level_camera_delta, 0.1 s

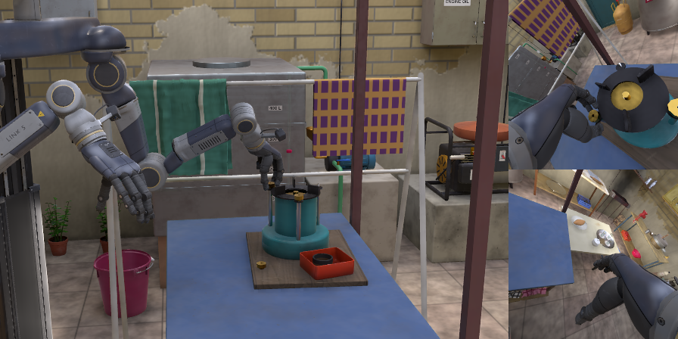R -254 403 1225, 0 100 0, 88 0 -48, 96, tips 15 -12 123, 21 106 124, 4 106 125, -13 107 122, -28 104 102. L 44 534 1856, 0 100 -1, -55 0 -83, 31, tips 15 -24 124, 24 -70 125, 6 -70 125, -10 -40 66, -22 -39 59. Base. Camera 735, 0 26 97, 100 1 0

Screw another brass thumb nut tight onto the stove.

R500500500 L501500501500459501493t500495500i500504500m500504500r500500500l500500500 B500500500
